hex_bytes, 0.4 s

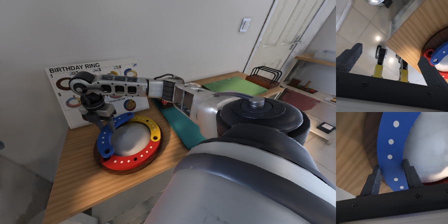R -263 366 326, 0 100 0, 99 0 -13, 42. L -398 204 88, 0 100 0, 58 0 81, 110. Base. Head -54 40. Camera 438, 0 64 77, 100 0 0

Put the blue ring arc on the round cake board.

7B770C8777FD7FE76DB57800800800800800800000800800800800800
